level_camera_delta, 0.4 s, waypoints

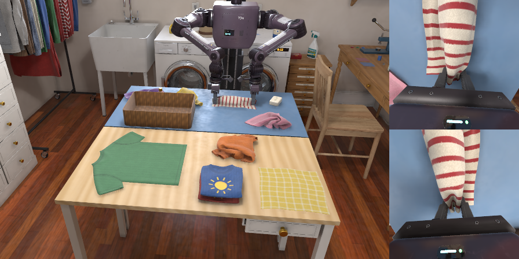R 128 855 1763, 1 100 0, -10 0 -99, 28. L 353 854 1751, 1 100 0, 10 0 100, 31. Base. Camera 870, 0 51 86, 100 0 0

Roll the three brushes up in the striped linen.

R500500500500500500494 L500500500500500500494
